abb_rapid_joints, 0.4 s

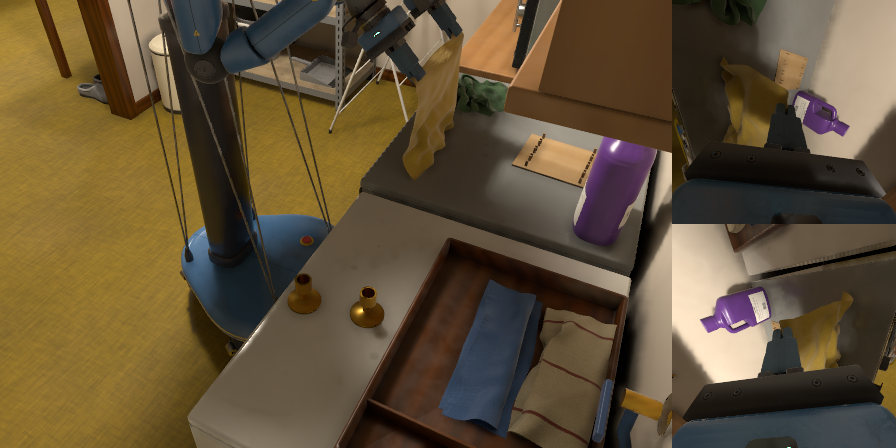R joints -26 -5 132 -19 -86 -69, 489 -93 1099, 71 -1 -71, -71 0 -71, 2. L joints -17 -7 135 -12 -83 -77, 492 136 1099, 71 -1 -70, 70 -1 71, 2. Torso joints 795. Base. Camera 800 -1058 1610, -33 66 -67, 89 45 0
T_ROB_R: MoveAbsJ [-26.2,-5.2,132.3,-18.6,-85.5,-69.1], vmax, fine, tool0;
T_ROB_R: g_MoveTo 1.8;
T_ROB_L: MoveAbsJ [-17.2,-7.5,134.6,-11.9,-83.3,-76.8], vmax, fine, tool0;
T_ROB_L: g_MoveTo 1.8;
Set_torso [794.7];
Set_base [0.0,0.0,0.0];

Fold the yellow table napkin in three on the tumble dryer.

T_ROB_R: MoveAbsJ [-28.5,-10.4,133.9,-19.8,-83.7,-66.0], vmax, fine, tool0;
T_ROB_R: g_MoveTo 2.9;
T_ROB_L: MoveAbsJ [-19.1,-13.0,136.2,-13.1,-80.8,-74.4], vmax, fine, tool0;
T_ROB_L: g_MoveTo 2.9;
